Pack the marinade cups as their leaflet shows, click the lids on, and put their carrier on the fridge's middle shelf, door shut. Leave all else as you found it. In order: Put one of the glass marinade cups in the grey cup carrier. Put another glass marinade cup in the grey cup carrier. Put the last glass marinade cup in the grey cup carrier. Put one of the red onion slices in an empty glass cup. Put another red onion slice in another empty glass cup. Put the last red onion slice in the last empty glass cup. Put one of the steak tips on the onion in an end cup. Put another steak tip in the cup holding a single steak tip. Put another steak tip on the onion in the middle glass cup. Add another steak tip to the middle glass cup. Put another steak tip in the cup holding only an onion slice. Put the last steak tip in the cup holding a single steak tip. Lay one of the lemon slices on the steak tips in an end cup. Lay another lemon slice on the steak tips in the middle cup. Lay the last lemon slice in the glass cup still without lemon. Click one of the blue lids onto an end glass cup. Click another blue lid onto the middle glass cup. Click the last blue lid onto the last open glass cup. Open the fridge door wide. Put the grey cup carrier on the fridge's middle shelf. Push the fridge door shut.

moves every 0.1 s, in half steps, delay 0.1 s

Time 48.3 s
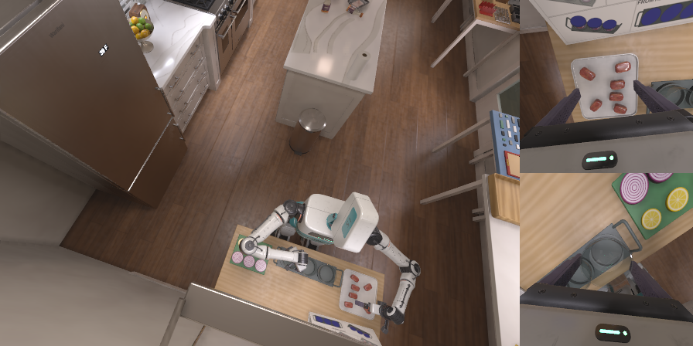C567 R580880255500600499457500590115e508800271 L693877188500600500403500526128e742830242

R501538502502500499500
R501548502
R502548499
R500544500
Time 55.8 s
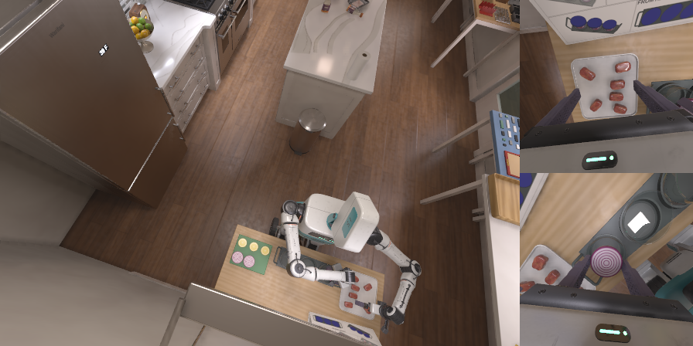C567 R644885232500600500470500595075e570808244 L693877188500600500403500526128e742829242

hold
hold
R502524499
R502544499
R502544501
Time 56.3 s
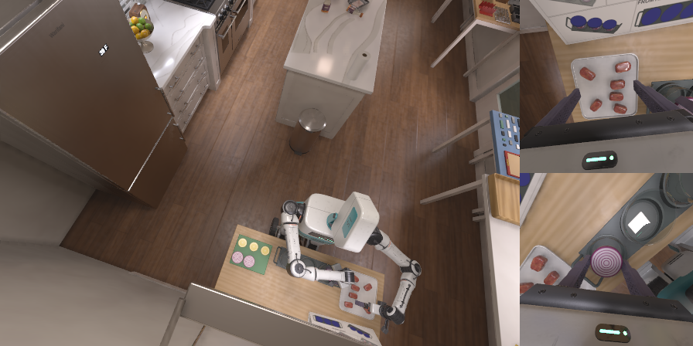C567 R644889232500600500470500595075e570809244 L693877188500600500403500526128e742829242

R500532500500500500506
R500518500
hold
hold
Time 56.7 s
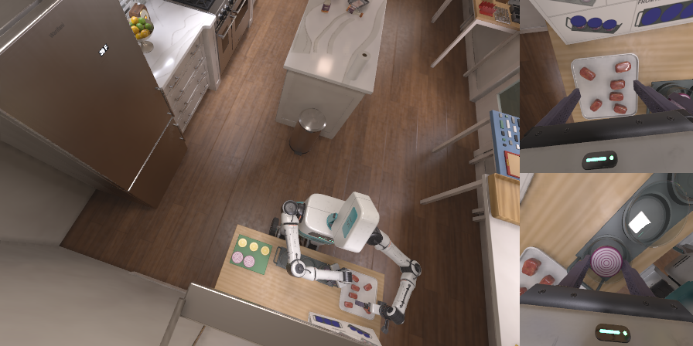C567 R644895232500600500470500595075e571813244 L693877188500600500403500526128e742829242

hold
hold
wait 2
R500468500
R492440500500500500512
